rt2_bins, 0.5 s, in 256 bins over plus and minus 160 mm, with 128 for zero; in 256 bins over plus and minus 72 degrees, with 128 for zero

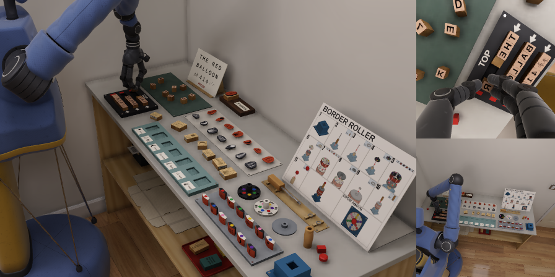R 503 183 59, -3 -1 -100, -81 -59 3, 13, tips 0 -19 176, 15 13 176, -15 21 178. Base. Camera 147 -1937 1065, 27 81 -52, 95 -32 0

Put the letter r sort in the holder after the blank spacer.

0 128 128 122 128 128 128 255 128 128 128 128 128 128 128 128 128 128 128 128
